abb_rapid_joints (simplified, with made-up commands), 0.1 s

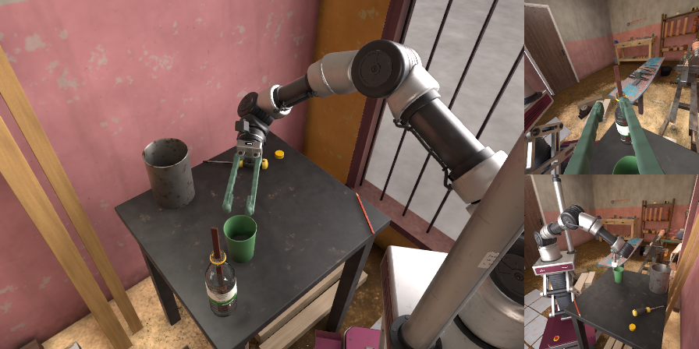R joints -40 63 26 73 34 91 47, 166 516 265, -95 -1 -31, -2 100 1, 31. Torso joints 242. Camera -353 386 881, 71 11 -70, 16 -99 1
MoveAbsJ [-40.2,62.8,26.1,73.4,34.1,90.9,46.9], v10, fine, tool0;
g_MoveTo 30.7;
Set_torso [242.2];

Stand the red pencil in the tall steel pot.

MoveAbsJ [-38.3,58.5,23.3,78.2,28.3,86.9,42.0], v300, fine, tool0;
g_MoveTo 27.7;
